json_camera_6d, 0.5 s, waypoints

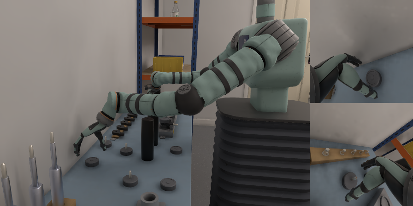R -28 2 1557, -1 97 25, -36 -23 90, 81, tips 13 -8 104, 18 87 105, 3 86 105. L -233 173 890, -1 97 26, 93 -8 36, 81, tips 13 8 104, 18 -86 105, 4 -87 105. Base. Camera 451, 1 -97 -25
{"right": {"position": [-0.028, 0.002, 1.557], "rotation": [-0.933, 0.085, -0.350, -0.361, -0.235, 0.903], "gripper": 0.081, "thumb": [0.013, -0.008, 0.104], "index": [0.018, 0.087, 0.105], "middle": [0.003, 0.086, 0.105]}, "left": {"position": [-0.233, 0.173, 0.890], "rotation": [-0.367, -0.244, 0.898, 0.930, -0.085, 0.357], "gripper": 0.081, "thumb": [0.013, 0.008, 0.104], "index": [0.018, -0.086, 0.105], "middle": [0.004, -0.087, 0.105]}, "base": [0.000, 0.000, 0.000]}

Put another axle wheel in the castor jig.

{"right": {"position": [-0.029, 0.011, 1.558], "rotation": [-0.933, 0.085, -0.351, -0.361, -0.235, 0.903], "gripper": 0.068, "thumb": [0.013, 0.002, 0.105], "index": [0.018, 0.079, 0.106], "middle": [0.003, 0.078, 0.105]}, "left": {"position": [-0.232, 0.173, 0.892], "rotation": [-0.367, -0.244, 0.898, 0.930, -0.085, 0.357], "gripper": 0.081, "thumb": [0.013, 0.008, 0.104], "index": [0.018, -0.086, 0.105], "middle": [0.004, -0.087, 0.105]}, "base": [0.000, 0.000, 0.000]}
